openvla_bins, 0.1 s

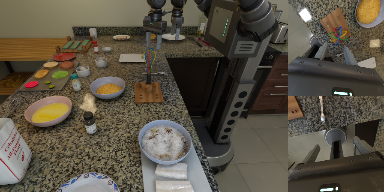R 205 -403 1104, -1 82 58, -9 -57 81, 110. L 48 -260 850, -3 83 56, -77 -38 52, 53. Camera 559, 1 -82 -58

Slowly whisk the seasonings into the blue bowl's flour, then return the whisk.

128 128 128 128 128 128 255 138 125 128 144 119 110 144
